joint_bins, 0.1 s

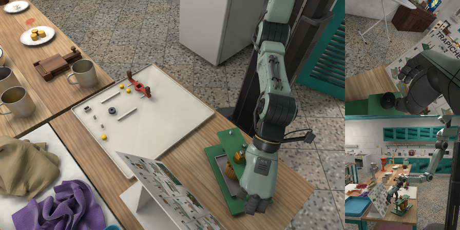R joints -41 21 81 -4 -64 6, 561 429 152, 0 0 -100, 81 58 0, 45, tips 13 24 149, 30 88 149, 8 88 150, -13 48 79. Torso joints 826. Base. Camera 884 491 823, -36 -50 -79, -81 58 0

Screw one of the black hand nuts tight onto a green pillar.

128 128 128 128 128 128 115 129 128 128 128 128 128 128 128 128 128 128 128 128 128 128 128
